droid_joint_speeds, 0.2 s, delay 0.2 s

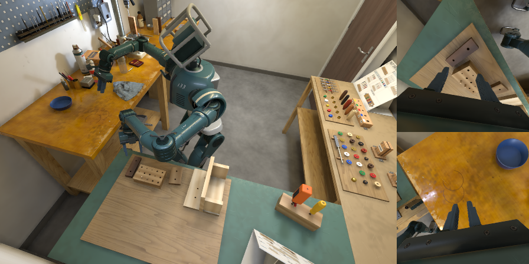R joints 103 73 -94 111 -94 71 13, 494 -318 241, 44 14 -89, 43 -90 8, 20. L joints 93 30 -99 108 -100 96 -15, 433 137 133, 12 28 -95, -99 8 -10, 64. Torso joints 390. Base. Camera 449 817 978, -34 -58 -74, -89 46 5

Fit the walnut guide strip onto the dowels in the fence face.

[0.00, 0.00, 0.00, 0.00, 0.00, 0.00, 0.00, 0.82, -0.13, -0.16, -0.26, -0.03, -0.36, -0.23, -0.77, 0.42, 0.000, 0.000, 0.000, 0.00]
